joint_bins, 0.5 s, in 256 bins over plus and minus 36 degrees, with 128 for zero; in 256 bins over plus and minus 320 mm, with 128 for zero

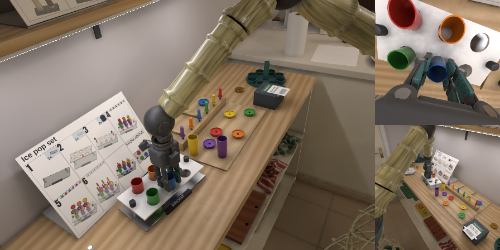R joints 125 -7 32 82 -29 -50 68, 799 121 945, 0 0 -100, -39 -92 0, 35. Torso joints 645. Base. Camera 493 711 1616, 29 -76 -58, -95 -30 -8

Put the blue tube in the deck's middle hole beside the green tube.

126 127 127 127 128 130 128 1 128 128 128 128
